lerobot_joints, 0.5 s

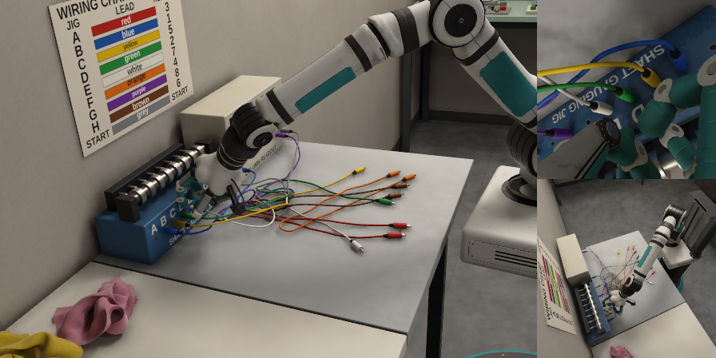R joints -38 31 88 -38 31 59, 680 383 82, 63 8 -78, 77 10 63, 37, tips 0 28 100, 26 -8 108, 15 20 146, -16 21 147, -26 -9 108. Torso joints 544. Camera -70 1227 666, 50 -75 -43, -85 -52 -8
{"j1.pos": -38.0, "j2.pos": 30.9, "j3.pos": 88.5, "j4.pos": -38.3, "j5.pos": 31.5, "j6.pos": 58.9, "grip.pos": 23, "thumb_x.pos": 0.0, "thumb_y.pos": 27.9, "thumb_z.pos": 99.8, "index_x.pos": 25.5, "index_y.pos": -7.9, "index_z.pos": 108.2, "middle_x.pos": 14.8, "middle_y.pos": 19.8, "middle_z.pos": 146.3, "ring_x.pos": -16.2, "ring_y.pos": 21.3, "ring_z.pos": 146.6, "little_x.pos": -26.2, "little_y.pos": -8.7, "little_z.pos": 108.3, "t1.pos": 543.7}

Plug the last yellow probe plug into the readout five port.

{"j1.pos": -38.6, "j2.pos": 27.2, "j3.pos": 89.6, "j4.pos": -35.3, "j5.pos": 42.8, "j6.pos": 66.5, "grip.pos": 23, "thumb_x.pos": 0.0, "thumb_y.pos": 27.9, "thumb_z.pos": 99.9, "index_x.pos": 25.7, "index_y.pos": -7.9, "index_z.pos": 108.3, "middle_x.pos": 15.3, "middle_y.pos": 19.8, "middle_z.pos": 146.3, "ring_x.pos": -14.6, "ring_y.pos": 19.9, "ring_z.pos": 147.0, "little_x.pos": -26.0, "little_y.pos": -8.6, "little_z.pos": 108.8, "t1.pos": 543.7}
